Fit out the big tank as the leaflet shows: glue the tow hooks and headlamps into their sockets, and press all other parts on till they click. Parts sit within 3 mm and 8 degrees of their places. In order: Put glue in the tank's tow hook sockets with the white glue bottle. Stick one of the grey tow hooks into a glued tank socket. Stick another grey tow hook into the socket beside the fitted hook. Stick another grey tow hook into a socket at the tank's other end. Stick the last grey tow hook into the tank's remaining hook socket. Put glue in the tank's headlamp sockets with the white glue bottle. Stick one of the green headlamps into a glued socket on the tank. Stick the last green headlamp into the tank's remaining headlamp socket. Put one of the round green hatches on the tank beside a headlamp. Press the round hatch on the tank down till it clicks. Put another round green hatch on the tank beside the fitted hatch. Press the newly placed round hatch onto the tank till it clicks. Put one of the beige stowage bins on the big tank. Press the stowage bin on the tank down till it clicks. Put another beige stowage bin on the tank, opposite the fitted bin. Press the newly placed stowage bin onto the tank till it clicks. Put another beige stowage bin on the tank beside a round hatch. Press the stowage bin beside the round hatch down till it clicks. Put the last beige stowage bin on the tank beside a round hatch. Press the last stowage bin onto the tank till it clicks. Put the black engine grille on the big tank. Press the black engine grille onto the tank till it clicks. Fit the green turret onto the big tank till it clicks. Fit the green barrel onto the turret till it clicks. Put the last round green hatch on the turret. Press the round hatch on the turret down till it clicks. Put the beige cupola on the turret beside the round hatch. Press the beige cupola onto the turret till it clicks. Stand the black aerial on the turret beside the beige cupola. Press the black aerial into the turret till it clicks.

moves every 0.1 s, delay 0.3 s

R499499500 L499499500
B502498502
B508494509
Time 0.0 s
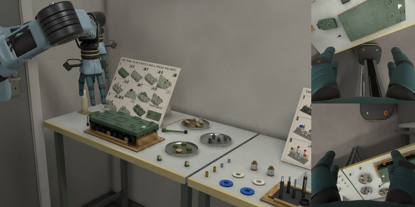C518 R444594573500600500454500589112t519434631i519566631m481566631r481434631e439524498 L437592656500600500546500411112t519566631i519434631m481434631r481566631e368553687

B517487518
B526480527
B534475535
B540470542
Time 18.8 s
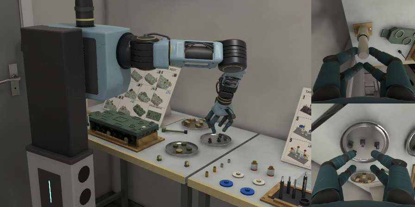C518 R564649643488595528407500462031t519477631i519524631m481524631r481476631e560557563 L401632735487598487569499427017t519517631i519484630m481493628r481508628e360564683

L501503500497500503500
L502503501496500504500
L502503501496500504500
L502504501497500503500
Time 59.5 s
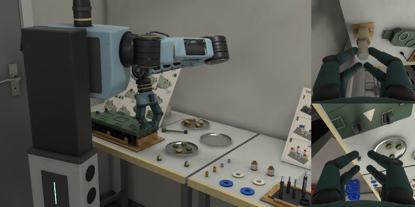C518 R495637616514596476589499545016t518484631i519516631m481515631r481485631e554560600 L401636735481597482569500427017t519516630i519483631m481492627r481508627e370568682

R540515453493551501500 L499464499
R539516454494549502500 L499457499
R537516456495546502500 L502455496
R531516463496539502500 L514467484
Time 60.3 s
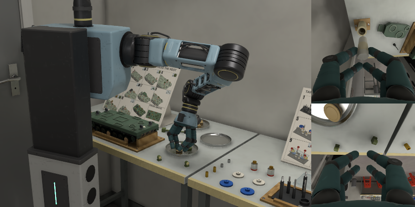C518 R522647585471591469574500433015t518484631i519515631m481515631r481485631e554557539 L403617734482597483569500427017t519516630i519483631m481492628r481508627e366561682

L556501442
L555501441
L555501441e529501505
L555502441e534497505
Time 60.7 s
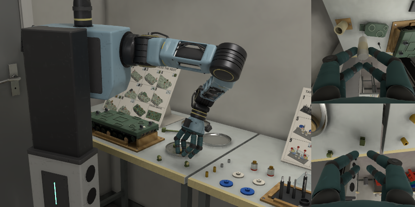C518 R525650581466590472563500422015t518484631i519515631m481515631r481485631e552556534 L420616717481597483569501427017t519516630i519483631m481492628r481508627e367562683

L556501442e541497504
L556501441
L556501441
L555502441
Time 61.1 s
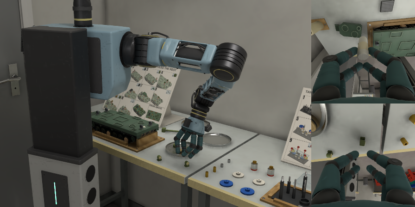C518 R525650581466590472564500423015t518484631i519515631m481515631r481485631e552556534 L439616697481597483569501427017t519516630i519483631m481492628r481508628e376563684

L555502441
L555501441
L555501442
L553501444
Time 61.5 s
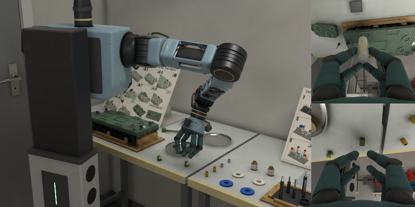C518 R525650581466590472564500423015t518484631i519515631m481515631r481485631e552556534 L459617677480597483569501427017t519516630i519483631m481492628r481508628e393564684

L549501447
L540501456
L529501468
L516500482
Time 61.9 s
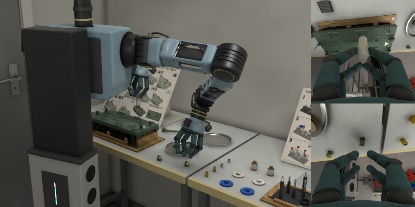C518 R525650581466590472564500423015t518484631i519515631m481515631r481485631e552556534 L479617658480596483569501427017t519516630i519483631m481492628r481508628e414565678

L506500492
hold
hold
hold
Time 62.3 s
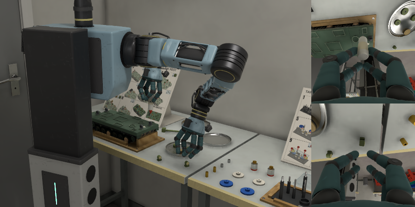C518 R525650581466590472564500423015t518484631i519515631m481515631r481485631e552556534 L491617645480596483569501427017t519516630i519483631m481492628r481508628e426565670

hold
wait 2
R498499500 L498500500
hold
hold
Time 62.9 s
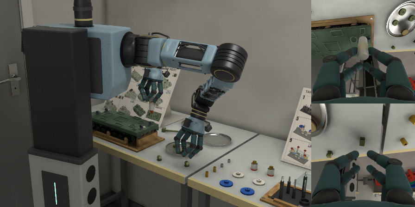C518 R525650581466590472564500423015t518484631i519515631m481515631r481485631e552556534 L491618645481597482569500427017t519516630i519483631m481492628r481508628e426565670

hold
L498500500
L498502500500500499500
L498506500
L499509500
L499508499
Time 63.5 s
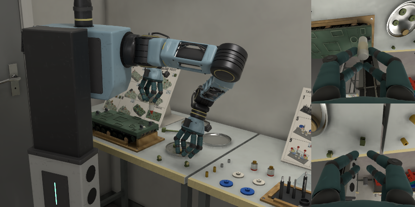C518 R525650581466590472564500423015t518484631i519515631m481515631r481485631e552556534 L491618645481597482569500427017t519516630i519483631m481492628r481508627e426565670

L499505499
L499496499
L497489499
L492484493
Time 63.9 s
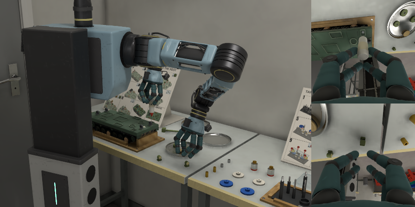C518 R525650581466590472564500423015t518484631i519515631m481515631r481485631e552556534 L491621645482597482569500428017t519516630i519483631m481492628r481508628e426566670

L485484485
L475488472
L466494462
L462500457
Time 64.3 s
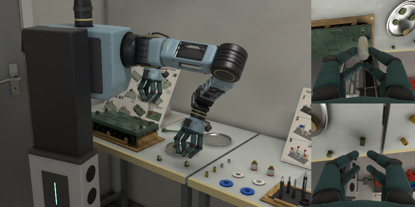C518 R525650581466590472564500423015t518484631i519515631m481515631r481485631e552556534 L490617644482597482569500428017t519516630i519483631m481492628r481508628e425565671

L464503460
L471506469
L480508478
L489511488
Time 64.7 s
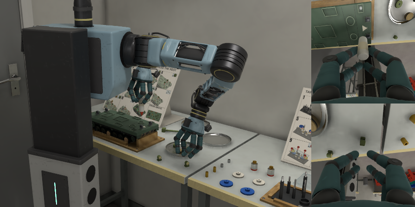C518 R525650581466590472564500423015t518484631i519515631m481515631r481485631e552556534 L479615631483597483569500427017t519516630i519483631m481492628r481508628e420566674

L495513494
L497511498
L498506499
L498497500
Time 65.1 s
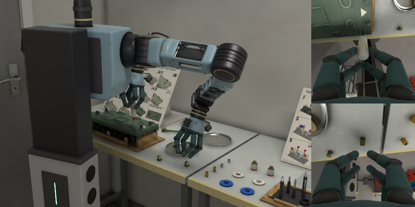C518 R525650581466590472564500423015t518484631i519515631m481515631r481485631e552556534 L473619624482597483569500428017t519516630i519483631m481492628r481508628e418568675

L498489501
L492485510
L485485521
L474489539
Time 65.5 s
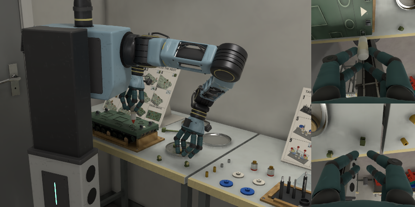C518 R525650581466590472564500423015t518484631i519515631m481515631r481485631e552556534 L472620624482597482569500428017t519516630i519483631m481492628r481508628e418570675

L466492552
L460495560
L458496562
L458497563
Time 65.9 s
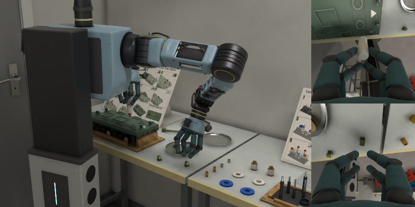C518 R525650581466590472564500423015t518484631i519515631m481515631r481485631e552556534 L467615633482597482569499428017t519516630i519483631m481492628r481508628e412567678

L459497563
L459498563
L458498563
L458499564
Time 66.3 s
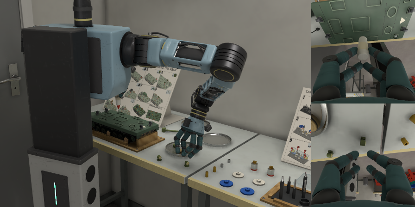C518 R525650581466590472564500423015t518484631i519515631m481515631r481485631e552556534 L453614655483597482569499428017t519516630i519483631m481492628r481508628e391565684

L458499564
L458499564
L458499564
L458500563
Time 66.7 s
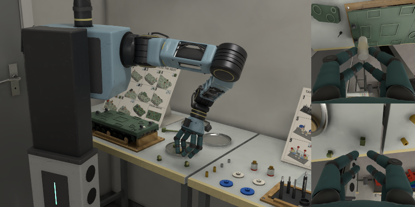C518 R525650581466590472564500423015t518484631i519515631m481515631r481485631e552556534 L439614677483597482569499428017t519516630i519483631m481492628r481508628e373563684

L459500563
L459501563
L458501564
L458502563
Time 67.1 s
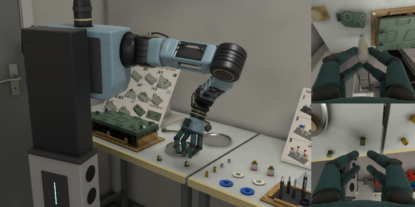C518 R525650581466590472564500423015t518484631i519515631m481515631r481485631e552556534 L424614699482597481569499428017t519516630i519483631m481492628r481508628e363561682

L460502560
L466505551
L473509540
L484518524
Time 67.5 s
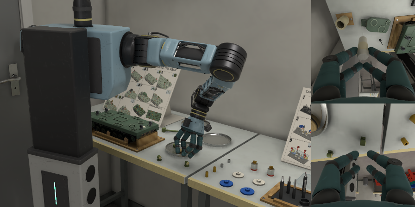C518 R525650581466590472564500423015t518484631i519515631m481515631r481485631e552556534 L410614722483597481569498428017t519516630i519483631m481492628r481508628e362560681

L492526511
L498533502
L499534500
L499528499
